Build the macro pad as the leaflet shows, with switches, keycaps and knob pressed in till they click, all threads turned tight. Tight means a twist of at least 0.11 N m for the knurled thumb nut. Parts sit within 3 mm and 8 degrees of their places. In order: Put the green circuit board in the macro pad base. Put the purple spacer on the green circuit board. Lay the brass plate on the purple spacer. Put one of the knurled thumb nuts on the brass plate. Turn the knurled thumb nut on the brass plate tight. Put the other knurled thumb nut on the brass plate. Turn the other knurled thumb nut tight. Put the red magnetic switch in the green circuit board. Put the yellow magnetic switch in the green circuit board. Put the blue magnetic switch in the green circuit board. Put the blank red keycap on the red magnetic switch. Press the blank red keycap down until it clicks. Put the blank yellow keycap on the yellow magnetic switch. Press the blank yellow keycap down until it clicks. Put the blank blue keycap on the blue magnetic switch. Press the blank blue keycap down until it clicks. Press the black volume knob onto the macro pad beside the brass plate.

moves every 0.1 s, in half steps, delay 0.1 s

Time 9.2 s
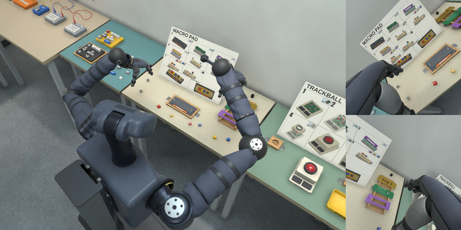C552 R557736469500600500571500571096t515488623i521606624m504606625r487607622l472604602e565714379 L457757504500600500429500430096t515512623i521394624m504394625r487393622l472396602e377757476

hold
R500494500 L500494500
R500482500e500482500 L500482500e500482500
R500464500e500464500 L500466500e500466500
R500452497e500456500 L498452499e499454502
R500452497e499456502 L500450497e500454503
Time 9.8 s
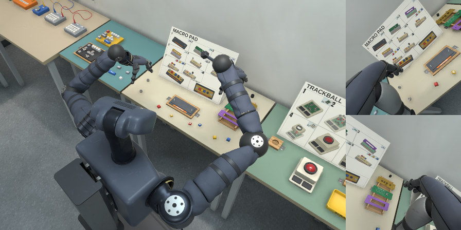C552 R557731469500600500571500571096t515488623i521606624m504606625r487607622l472604602e564710379 L457751504500600500429500430096t515512623i521394624m504394625r488393622l472396602e377753476

R500454500e499456502 L501454498e502454501
R500456500e500456500 L502456501e500456500
R500460500e500458500 L500460500e500458500
R500468500e501464498 L500468500e500466497
R500482500e503478500 L500482500e499482494
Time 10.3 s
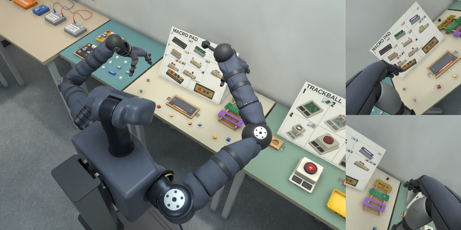C552 R557719469500600500571500571096t515488623i521606624m504606625r487607622l472604602e564698379 L457739504500600500429500430096t515512623i521394624m504394625r488393622l472396602e377740476

hold
hold
hold
hold
L500498497
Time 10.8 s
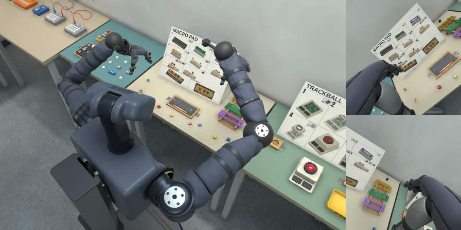C552 R557717469500600500571500571096t515488623i521606624m504606625r487607622l472604602e565695379 L457737504500600500429500430096t515512623i521394624m504394625r487393622l472396602e377738476

R498500499502500501500
R496504499502500507500
R490510503505500514500
R485516504509502522500e511512488
R478522503512502531500e517516480
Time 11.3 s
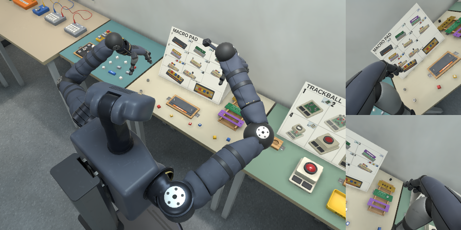C552 R555719470493600503571503571096t515488623i521606624m504606625r487607622l472604602e565697379 L457737504500600500429500430096t515512623i521394624m504394625r488393622l472396602e377738476

R470522503514504542500e519526481
R460520503516506552500e522534477
R457516501518510560500e525538469
R455510497518512570500e527542463 L500500500
R453498493516516579500e528548456
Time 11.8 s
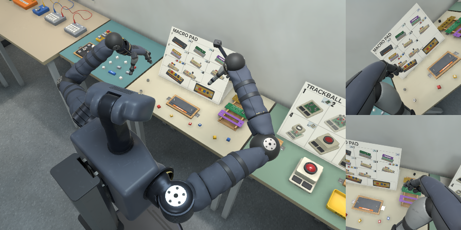C552 R543724471449584519569526568096t515488623i521606624m504606625r487607622l472604602e571704372 L457737504500600500429500430096t515512623i521394624m504394625r488393622l472396602e377738476

R458484486515522588500e527552453
R466470482512524598500e525556449
R481456476509528606500e524554441
R500446470501530613500e521558431
R520440465497532619500e516560427
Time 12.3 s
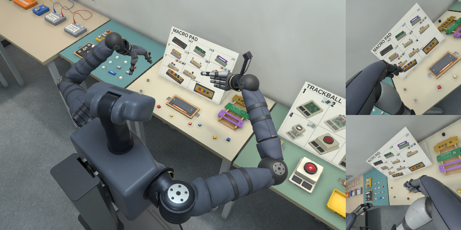C552 R533713468411512544539570560096t515488623i521606624m504606625r487607622l472604602e578718359 L457737504500600500429500430096t515512623i521394624m504394625r487393622l472396602e377738476

R546440462493532624500e511558424
R569446457488530628500e508550419
R593458452484530633500e503546415
R608476448482530636500e498542412
R619498443479528636500e492538410
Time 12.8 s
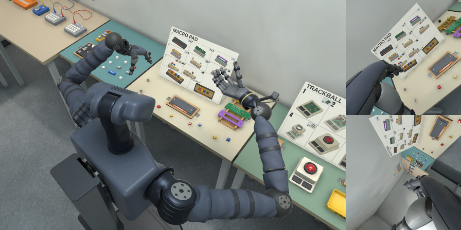C552 R556696456479433571450570552096t515488623i521606624m504606625r487607622l472604602e580734332 L457737504500600500429500430096t515512623i521394624m504394625r487393622l472396602e377738476

R622524438479526636500e488530409
R616548434480526635500
R607570429480528632500
R592590426480528629500
R571604423482530623500
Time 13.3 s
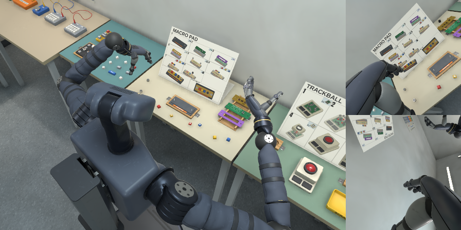C552 R587710439560473575421497562096t515488623i521606624m504606625r487607622l472604602e577738312 L457737504500600500429500430096t515512623i521394624m504394625r488393622l472396602e377738476

R549612420482532619500
R527614416481536610500
R508612414480538602500
R492608412480538595500
R480600413479538586500
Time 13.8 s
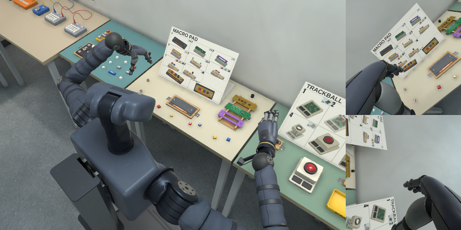C552 R597744415564559549480451585096t515488623i521606624m504606625r487607622l472604602e571734293 L457737504500600500429500430096t515512623i521394624m504394625r487393622l472396602e377738476

R467590416476538577500e482474460
R460578419476538567500e484478468
R457566424477534558500
R457552431477532548500
R461540439479528539500
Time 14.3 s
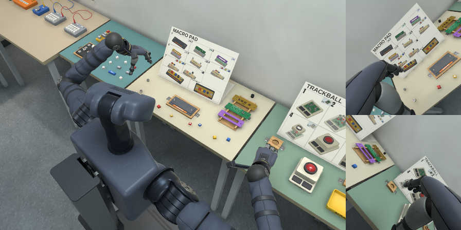C552 R585768392523596517538475589096t515488623i521606624m504606625r487607622l472604602e566726282 L457737504500600500429500430096t515512623i521394624m504394625r487393622l472396602e377738476

R465532450482524531500
R471524459485518524500
R480516470490512517500
R486510482493508510500
R493504492496504505500
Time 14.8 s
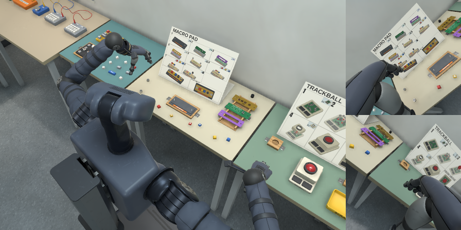C552 R576775379501600501557498582096t515488623i521606624m504606625r487607622l472604602e564720278 L457737504500600500429500430096t515512623i521394624m504394625r487393622l472396602e377738476

hold
hold
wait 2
L503500500
L510504503500504500500e496488502
L522510507502510501500e490480503
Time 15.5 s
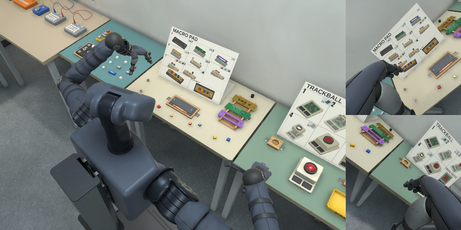C552 R576775379500600500558500582096t515488623i521606624m504606625r487607622l472604602e564720278 L457737504500600500429500430096t515512623i521394624m504394625r487393622l472396602e377738476

L530518510502514501500e492472504
L533524512500516500500e488466503
L529528514498516499500e484460501
L521530518501512498500e484462498
L513528517501508498500e485468497
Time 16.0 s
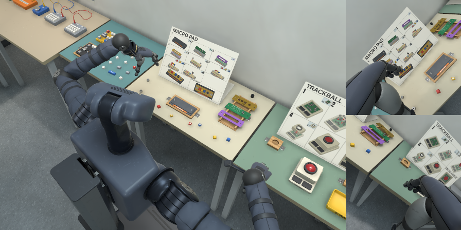C552 R576775379500600500558500582096t515488623i521606624m504606625r487607622l472604602e564720278 L465743507499600500421499439096t515512623i521394624m504394625r488393622l472396602e375729477

L506522512500506497500e486476495
L502512507e491484496
L500504503e498492499
Le500498500
hold
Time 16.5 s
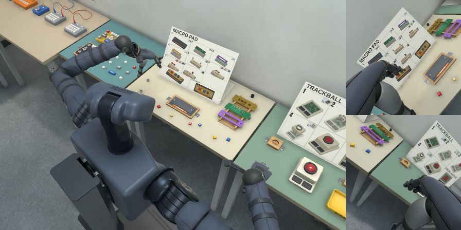C552 R576775379500600500558500582096t515488623i521606624m504606625r487607622l472604602e564720278 L466748510500600500418500443096t515512623i521394624m504394625r487393622l472396602e373724476

hold
B500500501
B500500506
L500500500 B500500514
B500500524
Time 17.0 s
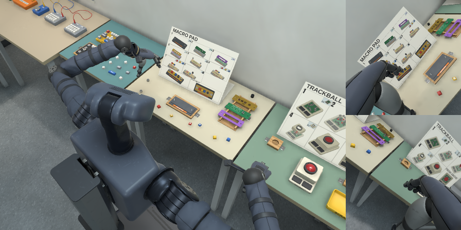C552 R575775381500600500556500583096t515488623i521606624m504606625r487607622l472604602e565720280 L464748510500600500419500441096t515512623i521394624m504394625r488393622l472396602e370724475

R499500502 B500500532
L497500500 B500500540
L497500500 B500500548
B500500555
R499500502 L497500500 B500500561
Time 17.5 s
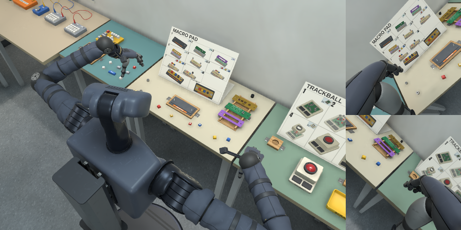C552 R571775399500600500544500590096t515488623i521606624m504606625r487607622l472604602e574720295 L442748511500600500428500431096t515512623i521394624m504394625r487393622l472396602e357724464

B500500566
B500500571
B500500575
B500500578
R500498500500498500500 B500500580
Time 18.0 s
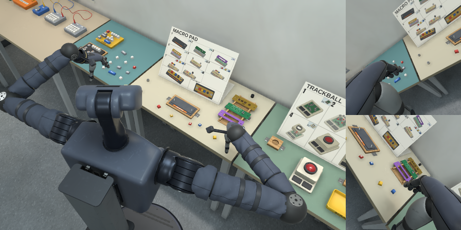C552 R555775430500600500519500598096t515488623i521606624m504606625r487607622l472604602e586721329 L401748504500600500449500414096t515512623i521394624m504394625r488393622l472396602e332723437

B500500581
R500500500 B500500581
B500500579
R498500499 B500500577
B500500574
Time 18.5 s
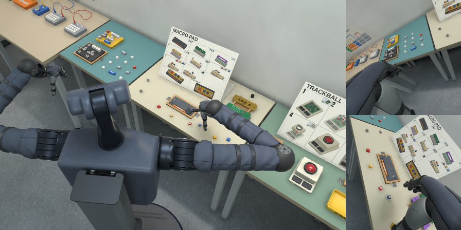C552 R528775459500600500487500599096t515488623i521606624m504606625r487607622l472604602e588721372 L359748483500600500477500403096t515512623i521394624m504394625r487393622l472396602e314723398

B500500571
B500500566
B500500560
R503500500 B500500553
B500500546
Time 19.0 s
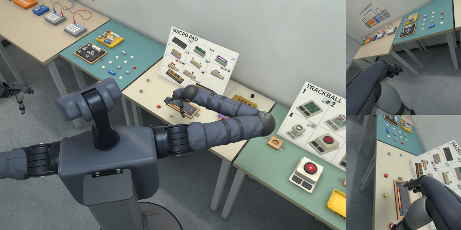C552 R500775476500600500462500593096t515488623i521606624m504606625r487607622l472604602e579721408 L331748456500600500503500400096t515512623i521394624m504394625r487393622l472396602e308723361

B500500539
L502500501 B500500531
B500500522
R503500500500502500500 L502500501 B500500513
L503498502 B501500505
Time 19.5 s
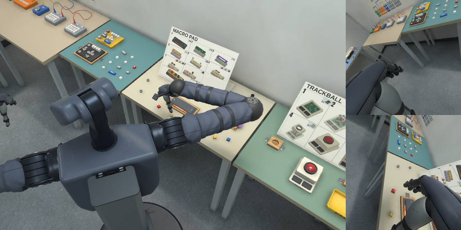C552 R485775482500600500452500588096t515488623i521606624m504606625r487607622l472604602e571721426 L320748441500600500515500401096t515512623i521394624m504394625r487393622l472396602e309724342

B507500500
B518500499
B530500499
B540500500
B549500500
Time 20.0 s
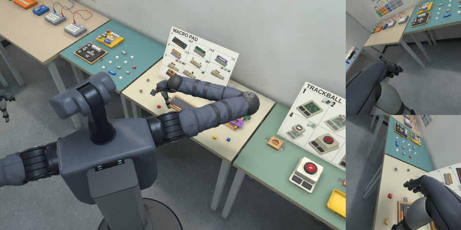C552 R482775490500600500452500588096t515488623i521606624m504606625r487607622l472604602e568720434 L317747449500600501515501401096t515512623i521394624m504394625r488393622l472396602e306724348

B556500500
B561500500
B564500501
L499502502 B565500501
B563500500
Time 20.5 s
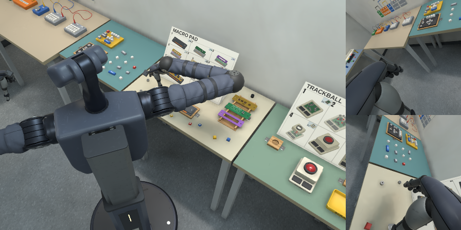C552 R472775521500600500452500588096t515488623i521606624m504606625r487607622l472604602e558720463 L306748480500600500515500401096t515512623i521394624m504394625r487393622l472396602e296724378

B558500500
B552500500
B544500500
B534500500
L501498496500500500500 B522500500
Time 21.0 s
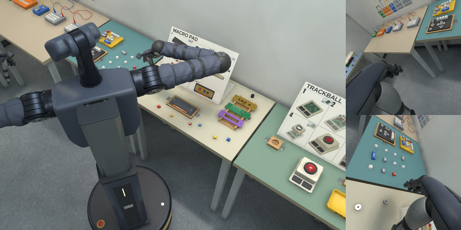C552 R461776551500600499452500588096t515488623i521606624m504606625r487607622l472604602e547720495 L296748510500600500515500401096t515512623i521394624m504394625r488393622l472396602e285724410

B510500500
B502500497
B500500490
B500500479
R502502501 L501502506 B500500468
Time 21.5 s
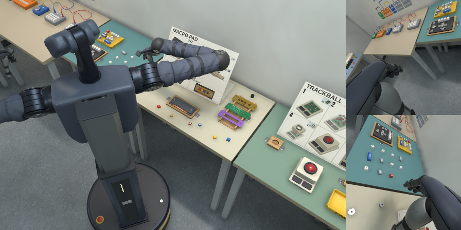C552 R463775551500600500453500588096t515488623i521606624m504606625r487607622l472604602e547720497 L297747513500600500514500401096t515512623i521394624m504394625r487393622l472396602e284724414

B500500459
R503500500 L503498502 B500500451
B500500444
B500500437
B500500432
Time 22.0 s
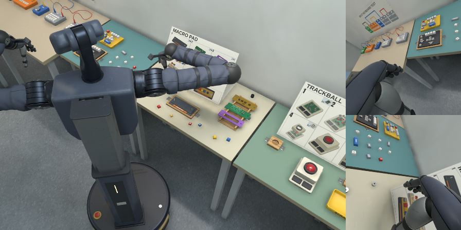C552 R485775543500600500470500595096t515488623i521606624m504606625r487607622l472604602e557720475 L314748536500600500496500400096t515512623i521394624m504394625r487393622l472396602e284725438

R502500501 L502500501 B500500427
B500500424
R501500498 B500500421
B500500421
B500500421
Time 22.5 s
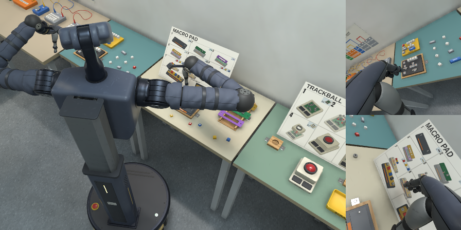C552 R515775521500600500499500600096t515488623i521606624m504606625r487607622l472604602e564720436 L350748563500600500467500406096t515512623i521394624m504394625r488393622l472396602e292725477

B500500423
B500500426
B500500430
B500500436
B500500442
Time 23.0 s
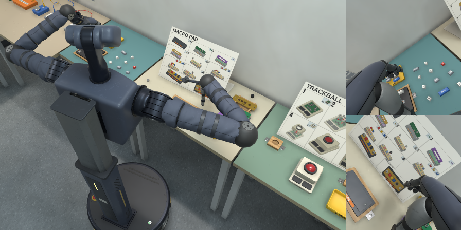C552 R537775491500600500527500596096t515488623i521606624m504606625r487607622l472604602e561719396 L390748578500600500442500419096t515512623i521394624m504394625r488393622l472396602e311725513

B500500450
B500500458
L497500500 B500500467
R499500502 B500500476
L497500500 B500500486
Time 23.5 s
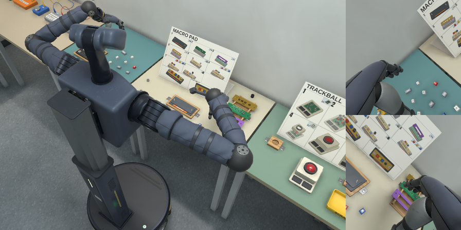C552 R546775472500600500542500591096t515488623i521606624m504606625r487607622l472604602e552719371 L415748582500600500429500429096t515512623i521394624m504394625r488393622l472396602e328725532

R498498503 L496500499
hold
hold
hold
hold
hold
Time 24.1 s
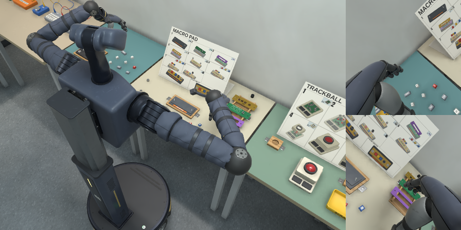C552 R546775470500600500544500590096t515488623i521606624m504606625r487607622l472604602e551720369 L417748582500600500428500430096t515512623i521394624m504394625r487393622l472396602e330724533

Ri499500500m500490500r500497501
Ri497500500m500466493r500476499l501488505
Ri495500500m501445471r501442481l505457504
Ri495500500m502451457r502440455l507437481
Rm502473461r502462451l505450456
Rm501492480l503478458
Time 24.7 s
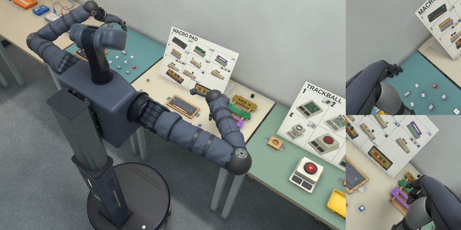C552 R546775470500600500544500590075t515488623i517605624m505552599r488550603l476561605e551720369 L417748582500600500428500430096t515512623i521394624m504394625r488393622l472396602e330724533

Rm501497492r501499488
Rm500500495l500501492
Rm500500496r501500498l500501496
Rr500500498 Li499500500m500510500r500504501
Rr500501496 Li497500500m500534493r500524499l501512505
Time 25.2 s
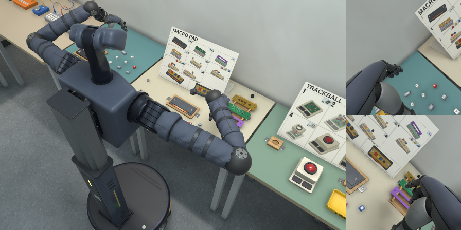C552 R546775470500600500544500590072t515488623i515605624m506544575r490540570l478539561e551720369 L417748582500600500428500430096t515512623i521394624m504394625r488393622l472396602e330724533

Rl500500499 Li495500500m501555471r501558481l504543504
Rr500500498 Li495500500m502549457r502560455l507563481
Lm502527461r503538450l506550456
Lm501508480r501510465l503522459
Lm500503492r501500486l501502475
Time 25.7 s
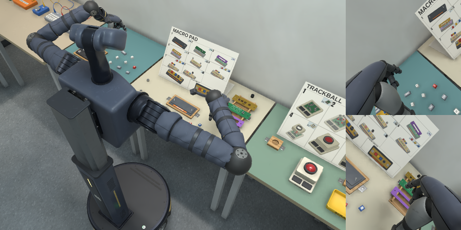C552 R546775470500600500544500590072t515488623i515605624m506543575r490540566l478539560e551720369 L417748582500600500428500430072t515512623i515395624m506455585r489460582l478460586e330724533

Lm500500495r500500495l500500494
Lr500500498l501500498
Ll500500498
Lr500500499
hold
Ll500499499
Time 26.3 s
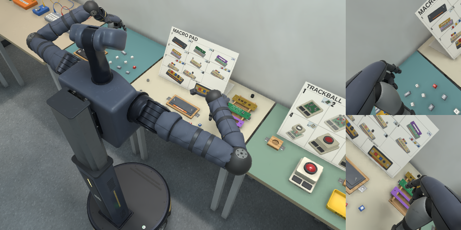C552 R546775470500600500544500590072t515488623i515605624m506543575r490540566l478539560e551720369 L417748582500600500428500430072t515512623i515395624m506456575r490460566l479462560e330724533

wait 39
R518512513t500505502i500489502
R540524527t500512501i500483498
R558536540500502500500i500484496
R572544551500504500500t500511499i500487488
R581548555500510500500t500510494i500495492
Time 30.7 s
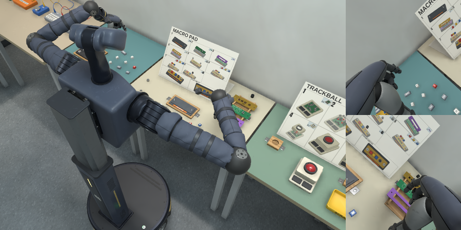C552 R554780475500600500544500590053t515498624i515588623m506543575r490540566l478539560e552728373 L417748582500600500428500430072t515512623i515395624m506456575r490460566l478461560e330724533

R583550556501518498500t500512487i500496492
R580550556501520498500t501511488i500499498
R575546553501520498500t501510499i501492496m500500498r500500499l501500499
R564544545500516497500t499498501i500498496m500500499r500501500l501500500
R550542534500512497500t499500496i500500498
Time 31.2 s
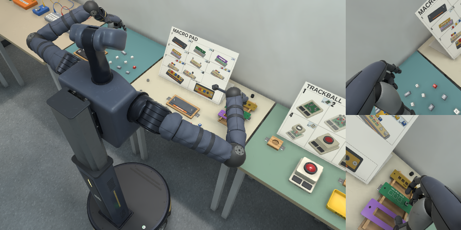C552 R576793491499600500557501582032t516515613i515580612m506543574r490540566l479539559e554745390 L417748582500600500428500430072t515512623i515395624m506456575r490460566l478461560e330724533

R529542519501508498500t499506495i500496501m500500499r500500499l500500499
R512540507t500499496i500501499m500500501r500499500l500500501
R504526501t500501501i501497498l500500499
Rt500505500i501494496m500500498r500501498l500500498
Rt500499499i500501500m500500501r500501500l500500501
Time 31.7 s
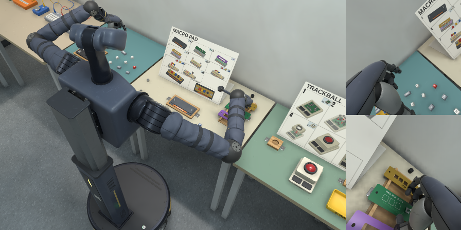C552 R583804495500600500561500579030t515516611i516577609m506543574r490540566l479539559e552752397 L417748582500600500428500430072t515512623i515395624m506456575r490460566l478461560e330724533

Rt500498497i499504501m500500501l500500501
Ri499506501
hold
hold
hold
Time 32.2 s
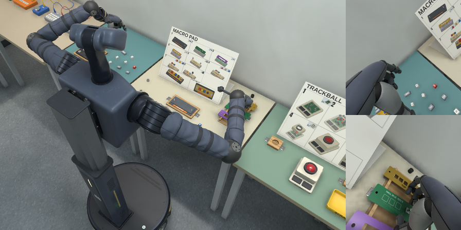C552 R583804495500600500561500579031t515515608i516579609m506543574r490541566l479539559e552752397 L417748582500600500428500430072t515512623i515395624m506456575r490460566l478461560e330724533

R502516501
R502530501
R502536501
R503530500
R500518500
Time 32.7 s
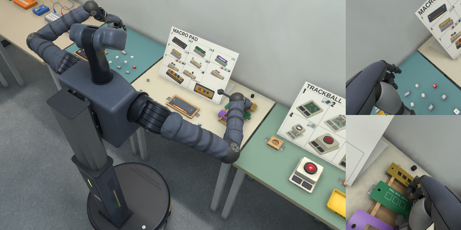C552 R584810496500600500562500579031t515515608i516579609m506543574r490541566l479539559e551754398 L417748582500600500428500430072t515512623i515395624m506456575r490460566l478461560e330724533

hold
Rt501499500
hold
Rt501500499i500499499
Rt502505498i501495499
hold
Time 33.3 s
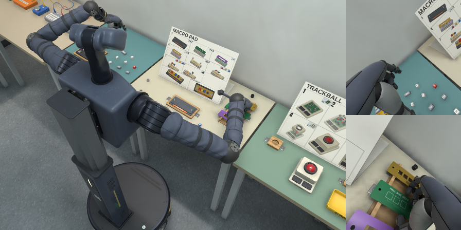C552 R584810496500600500561501579031t515515608i516579608m506543574r490541566l479539559e551754398 L417748582500600500428500430072t515512623i515395624m506456575r490460566l478461560e330724533

Rt502505500i501495500
Rt501505500i500495500
Rt501501500i500499500
Rt500502500i500497499m500500499
Rt500503499m500500497r500500498l500500498
Rt500504499i501496498r500500497
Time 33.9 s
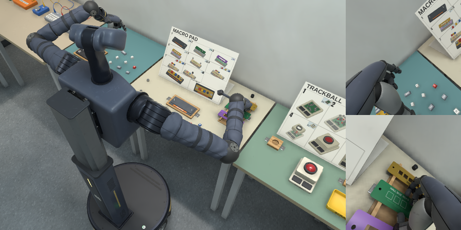C552 R584810496500600500561500579024t516519607i516573608m506543574r490541566l479539559e551754398 L417748582500600500428500430072t515512623i515395624m506456575r490460566l478461560e330724533

Rm500500497l500500497
R501502498m500500497r500500497
R501496498i500496500l500501498
R500488500m500500498
R500480500
